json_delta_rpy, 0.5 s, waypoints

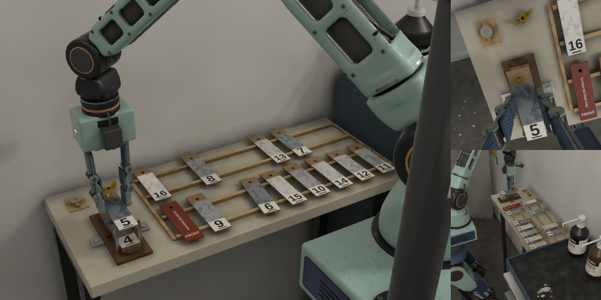R 465 319 81, 0 -1 -100, 0 -100 1, 35. Base. Camera -452 579 738, 76 -41 -51, -48 -88 -1

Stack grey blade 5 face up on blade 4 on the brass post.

{"arm": {"position": {"x": 0.0, "y": 0.0, "z": -6.0}, "rotation": {"roll": 0.4, "pitch": -0.2, "yaw": 0.0}, "grip": 0.19}, "base": {"forward": -0.2, "left": -0.2, "turn_left": 0.0}}
